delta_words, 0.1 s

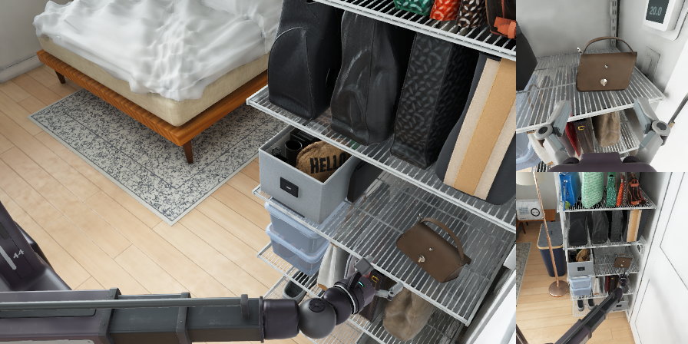R 238 792 505, 80 13 58, 59 -1 -81, 70. Camera 902, -2 70 72, 100 4 0

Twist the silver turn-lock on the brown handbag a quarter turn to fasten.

R down 23 tipaway 1 tipright 1
